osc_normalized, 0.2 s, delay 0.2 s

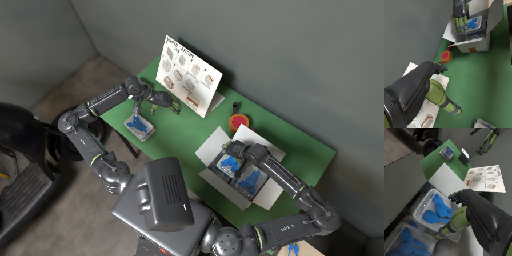R 398 -88 186, 8 -9 -99, 17 98 -8, 96, tips 15 -11 123, 21 105 125, 4 102 126, -12 103 122, -28 96 107. L 421 286 266, -1 0 -100, -50 86 1, 96, tips 15 15 122, 21 -106 124, 4 -109 124, -13 -110 120, -28 -107 101. Base. Camera -22 -200 1311, 37 28 -89, 50 -86 -7

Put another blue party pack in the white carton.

[0.002, 0.000, -0.171, 0.000, 0.000, 0.000, -0.76, 0.000, 0.000, 0.000, 0.000, 0.000, 0.000, 0.000, 0.000, 0.000, 0.000, 0.000, 0.000, 0.000, 0.000, 0.000, 0.003, 0.001, -0.002, 0.000, 0.000, 0.000, -1.00, 0.000, 0.000, 0.000, 0.000, 0.000, 0.000, 0.000, 0.000, 0.000, 0.000, 0.000, 0.000, 0.000, 0.000, 0.000, 0.000, 0.000, 0.000]
